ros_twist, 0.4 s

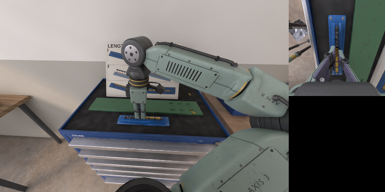R 524 9 46, 0 0 -100, 100 -7 0, 7. Base. Head -1 37. Camera 243 -2 353, 80 -2 -60, -2 -100 0

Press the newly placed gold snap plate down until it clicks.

twist: {linear: {x: 0.000, y: 0.000, z: -0.033}, angular: {x: 0.00, y: 0.00, z: 0.00}}
gripper: {position: 0.009}
cmd_vel: {linear: {x: 0.000, y: 0.000}, angular: {z: 0.000}}
head: {pan: 0.00, tilt: 0.00}
